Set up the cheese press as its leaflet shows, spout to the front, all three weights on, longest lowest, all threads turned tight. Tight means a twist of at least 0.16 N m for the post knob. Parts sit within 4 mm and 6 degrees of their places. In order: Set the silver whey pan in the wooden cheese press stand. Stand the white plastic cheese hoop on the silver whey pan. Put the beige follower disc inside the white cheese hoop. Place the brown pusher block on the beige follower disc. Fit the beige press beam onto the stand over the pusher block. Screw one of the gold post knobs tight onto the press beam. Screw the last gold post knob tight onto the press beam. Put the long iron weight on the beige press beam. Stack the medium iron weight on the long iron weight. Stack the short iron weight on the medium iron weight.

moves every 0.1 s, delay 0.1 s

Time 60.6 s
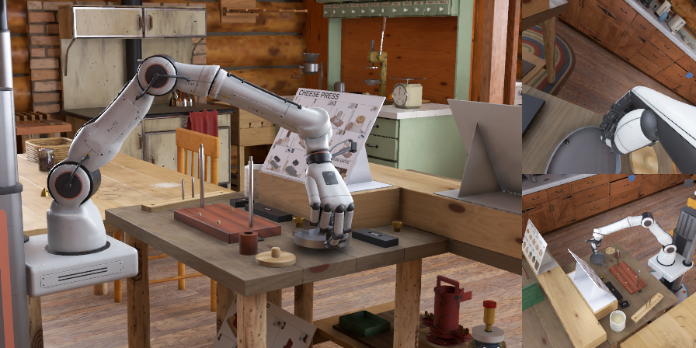C511 R547627729491597521536522410000t521555676i534574677m508573678r486560580l469559572e436526745

R492479539502485501500t503530487i497488495m499486492
R488484550502482501500
R485487556501481501500t503529488
R484489557501480501500
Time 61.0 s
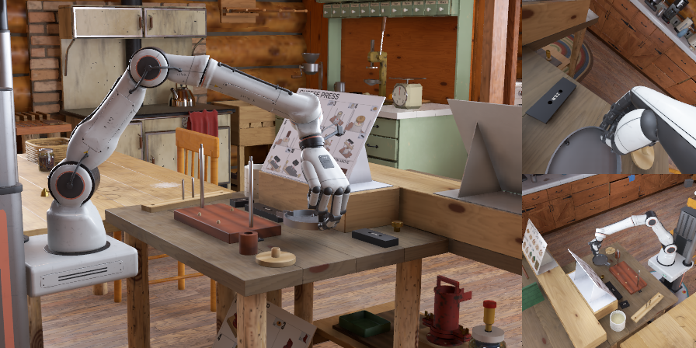C511 R542620749485597519558524422000t521556676i533574677m508573677r485561580l469559572e429520750

R484490556502479501500
R482491555502478501500
R480491555502477501500
R476492554502476500500
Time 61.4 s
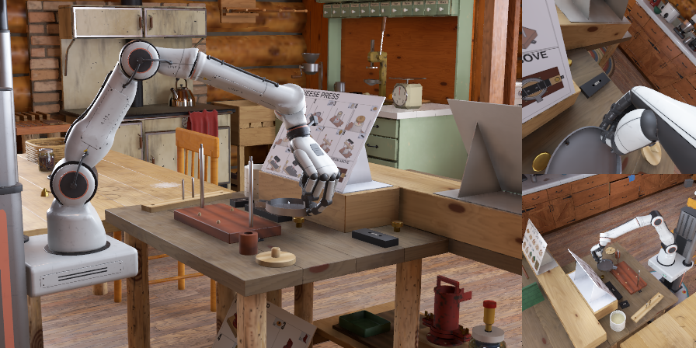C511 R533616776478597512582525449000t521556676i534574677m508573677r485561580l469559572e422517755

R470492550502476500500
R463493544502476500500
R458494536502475500500
R455495527502475500500
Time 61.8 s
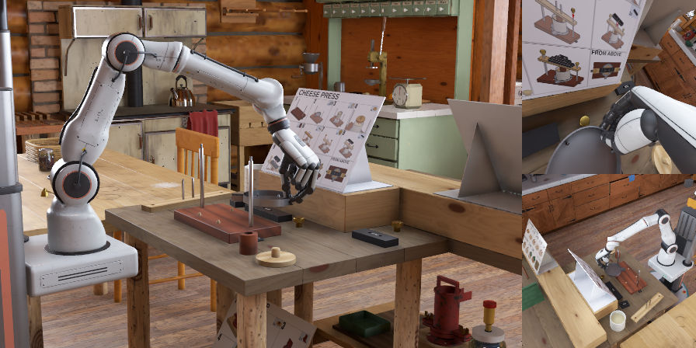C511 R519614792476597504595524478000t521556676i534574677m508573677r485561580l469559572e409511756

R453497520502475500500
R452501518501476500500
R456505517501480500500
R464508515501484500500
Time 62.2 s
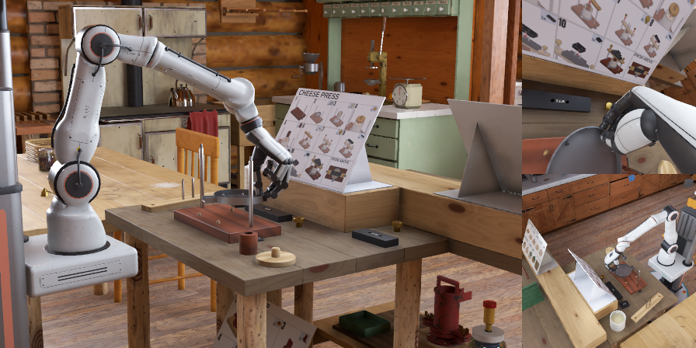C511 R499615800478598496597522512000t521556676i534574677m508573677r485561580l469559572e395507752

R477510510502490501500
R490511505
R497507501501499501500
hold
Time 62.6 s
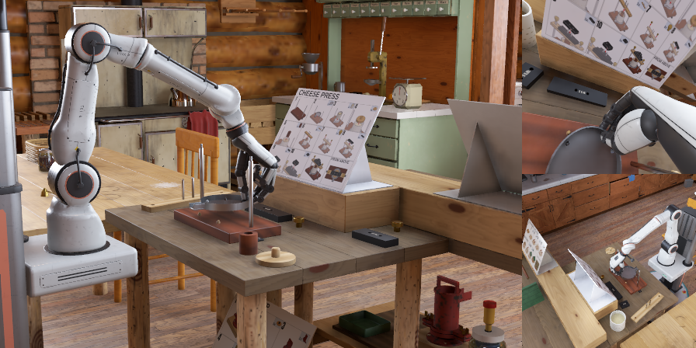C511 R493619803479598495595522522000t521556676i534574677m508573677r485561580l469559572e392507751

hold
R500499499500501501500
hold
R500499500500500501500
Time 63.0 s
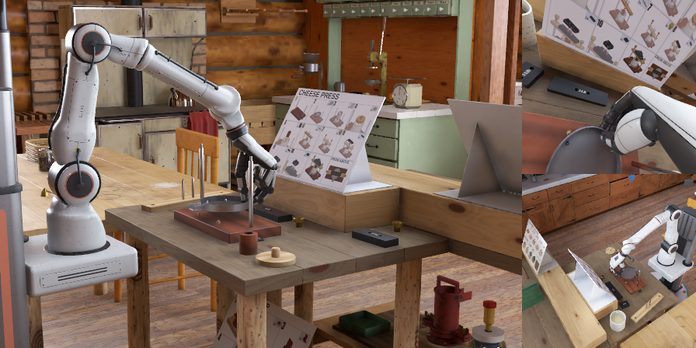C511 R493619803479598495595522521000t521556676i534574677m508573677r485561580l469559572e392507751

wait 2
R499499499
Rt502529487m499487493
hold
R500499499
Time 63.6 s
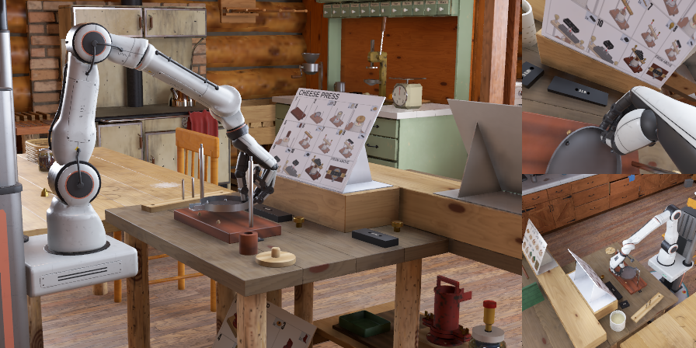C511 R493619803478597495595522521000t521556676i534574677m508573677r485561580l469559572e392507751

hold
R499499499
R499499499
hold
R500499500500499500500
R500500500501496500500
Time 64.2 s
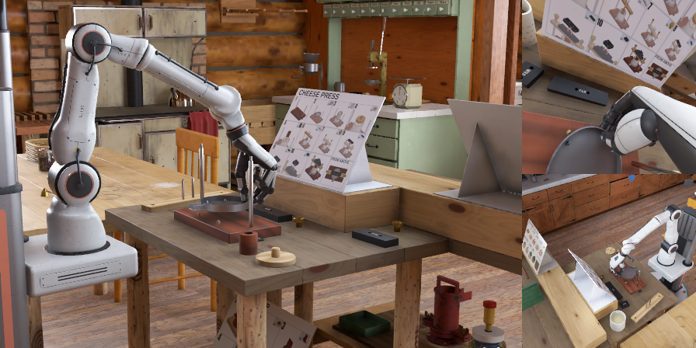C511 R493619803479598495595522522000t521556676i534574677m508573677r485561580l469559572e392507751

R500502500501495500500
R500503500501496500500
R500504501
R500505500
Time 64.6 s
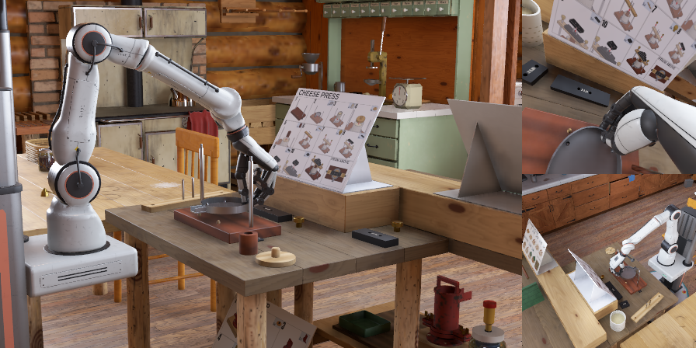C511 R493621803479598495594521528000t521556676i534574677m508573677r485561580l469559572e393507751

R499505500
R499504499
R499504499
R500505499
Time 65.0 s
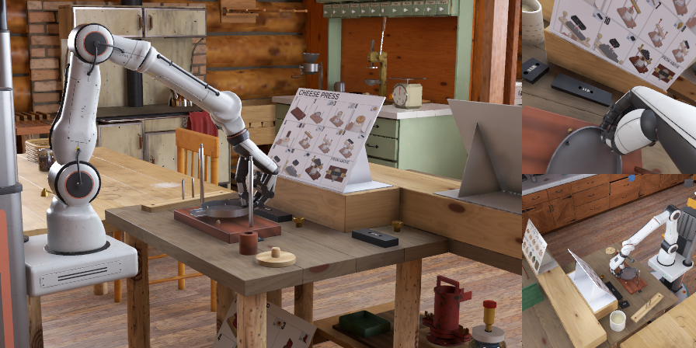C511 R493623803479598495594521528000t521556676i534574677m508573677r485561580l469559572e394507751

R500505500
R500504500
R499504499
R499503499
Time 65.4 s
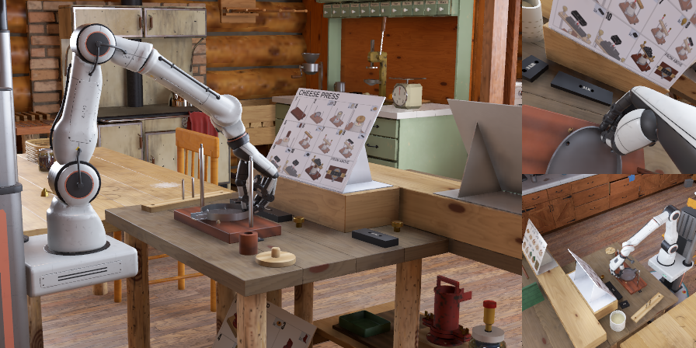C511 R493626803479598495594521528000t521556676i534574677m508573677r485561580l469559572e395507752

hold
R500500500
hold
hold
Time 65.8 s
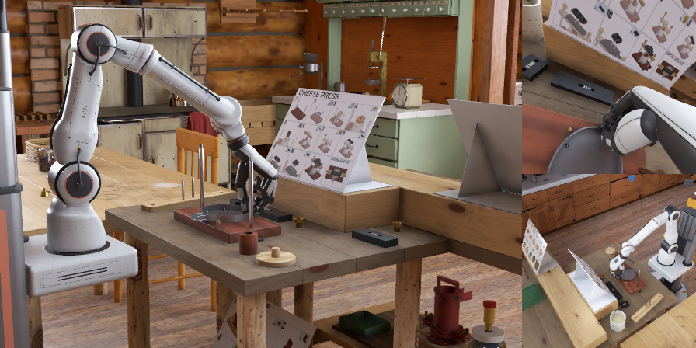C511 R493626803479598495594521527000t521557675i534574677m508573677r485561580l469559572e395507752

hold
Rt501515495i498494498m500493497
R499499499t500501500i500499500m500499500
Rt500499500i500501500m500501500
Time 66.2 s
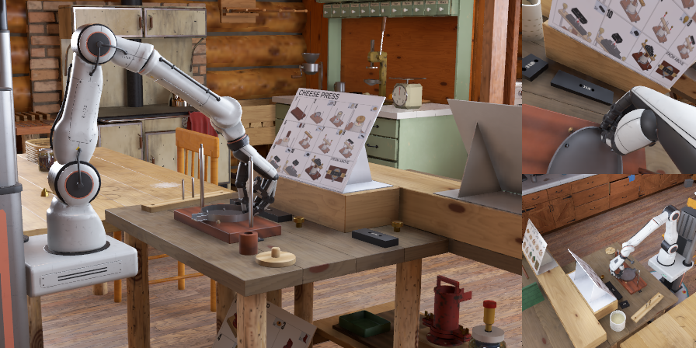C511 R493626803479598495594521527000t521555676i533574677m508573678r485561580l469559572e395507752

Rt500499500i500502500m500502500
Rt500499499i500502499m500503499
R500499500t500498499i500503500m500503500
R500498500t500492499i501510500m500510500r500499502l501498504
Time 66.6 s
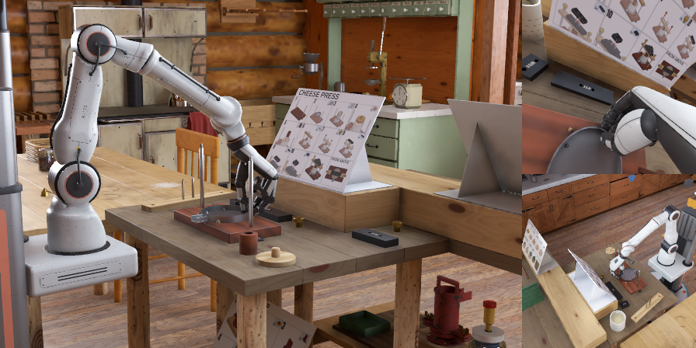C511 R493626803479598495594522527002t521553676i534577677m508576677r485561580l469559572e395507752

R500497500t500490501i500509501m501510501r500497509l500498504
Rt500494501i500507501r500499507l501498508
R499499499t500499501r500499503l501498506
Rr500500503l500500504
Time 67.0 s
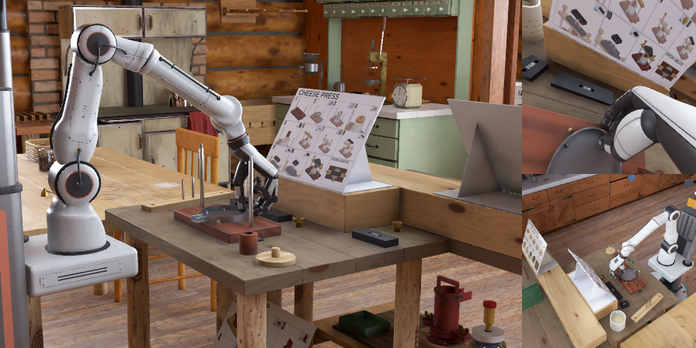C511 R493626803479598495594522527020t521545676i534586678m509586678r486559587l469557579e395507752

Rl500500502
R500499499i500501500r500501504l501500503
R500495499r500500503l501500502
R499489500r500500503l501500502
